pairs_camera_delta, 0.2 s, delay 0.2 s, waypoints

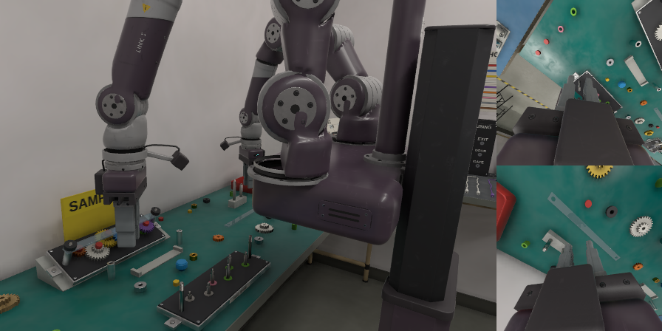R 5 59 1214, -3 97 25, 37 24 -90, 27. L -205 121 616, -4 97 24, -8 -24 97, 20. Base. Camera 450, 4 -97 -24

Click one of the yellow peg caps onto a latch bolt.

R: position x=-110 y=+3 z=-30 rotation rx=+0.0 ry=-19.5 rz=-4.3 | L: position x=+0 y=+0 z=+0 rotation rx=+0.1 ry=+0.2 rz=-0.1 | base forward=-1 left=+0 turn_left=+0.0
